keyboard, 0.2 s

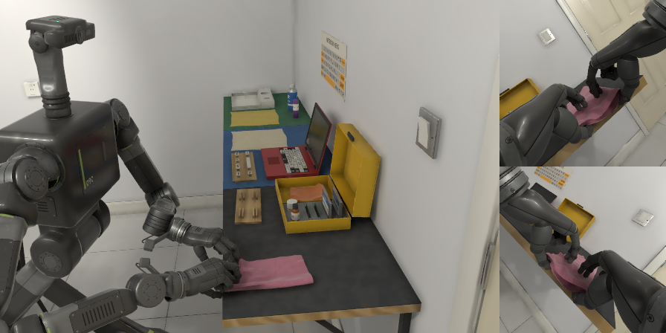R -95 700 836, 47 82 34, 71 -58 40, 38, tips 15 20 125, 23 72 125, 6 72 125, -10 40 66, -21 39 59. L -100 699 908, 53 82 -23, -79 57 24, 37, tips 15 -21 124, 24 -72 125, 6 -73 125, -10 -40 66, -21 -39 60. Base. Camera 713, -2 41 91, 100 5 0

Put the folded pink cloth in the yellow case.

R> a1 r7 s1 x3 thumb 0 -4 0 index 0 -3 0 middle 0 -3 0 L> a1 r7 x9 thumb 0 -6 0 index 0 3 0 middle 0 3 0
